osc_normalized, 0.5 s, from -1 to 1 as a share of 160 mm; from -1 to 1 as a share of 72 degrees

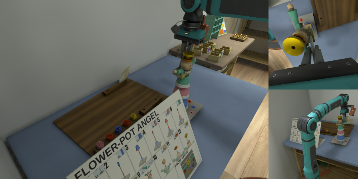R 664 -37 265, 0 -2 -100, 100 5 0, 14. Base. Camera 309 607 586, 59 -56 -58, -68 -73 1

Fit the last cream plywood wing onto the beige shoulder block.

[0.000, -0.002, 0.202, 0.000, 0.000, 0.000, 0.76, 0.000, 0.000, 0.000]
